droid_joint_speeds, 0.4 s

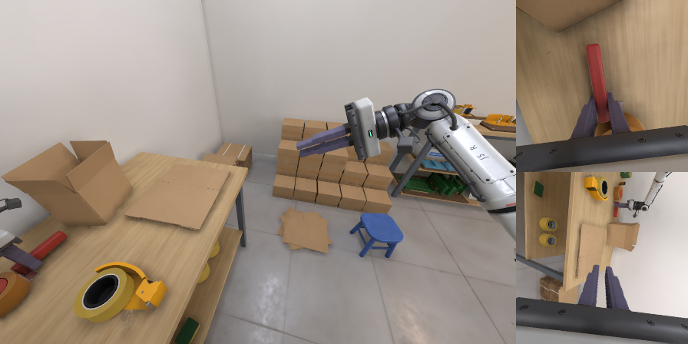R joints 64 38 -39 82 -71 76 -137, 565 -87 343, 14 87 -47, 7 47 88, 14. L joints 62 70 -87 29 106 -70 -53, 354 735 19, 0 0 -100, -17 -99 0, 22. Torso joints 368. Base. Camera 156 6 588, 78 5 -63, 7 -100 0

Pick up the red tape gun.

[0.00, 0.00, 0.00, 0.00, 0.00, 0.00, 0.00, 0.89, 0.10, 0.11, 0.01, 0.17, -0.10, -0.07, 0.09, 1.00, 0.000, 0.000, 0.000, 0.000]
